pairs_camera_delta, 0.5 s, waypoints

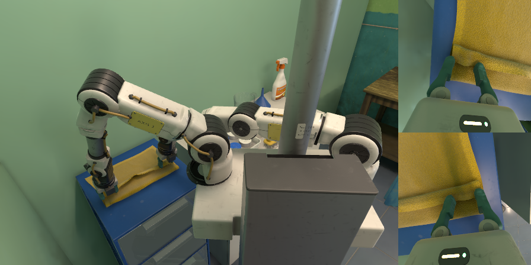R -139 123 1065, -13 63 76, 80 -39 46, 36. L -337 224 947, -13 63 76, 79 -40 46, 36. Camera 748, -6 -81 -59

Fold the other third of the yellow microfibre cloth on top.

R: position x=+5 y=-42 z=-8 rotation rx=-0.2 ry=+0.7 rz=+0.3 | L: position x=-24 y=-36 z=+6 rotation rx=-0.7 ry=+1.0 rz=+0.2
